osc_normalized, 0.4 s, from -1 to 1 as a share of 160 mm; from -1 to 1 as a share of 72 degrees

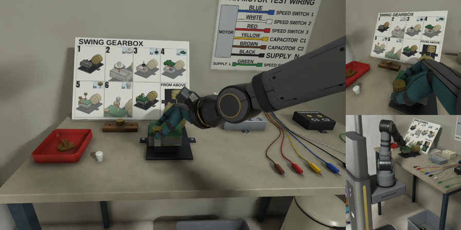R 393 316 940, 5 70 -71, 100 -2 5, 21, tips 13 16 104, 13 63 105, 5 36 60. Base. Camera -33 319 1179, 90 -8 -42, -7 -100 4

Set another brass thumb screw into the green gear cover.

[0.000, -0.001, 0.017, 0.000, 0.000, 0.000, 0.48, 0.000, 0.000, 0.000, 0.000, 0.000, 0.000, 0.000, 0.000, 0.000, 0.000, 0.000, 0.000]
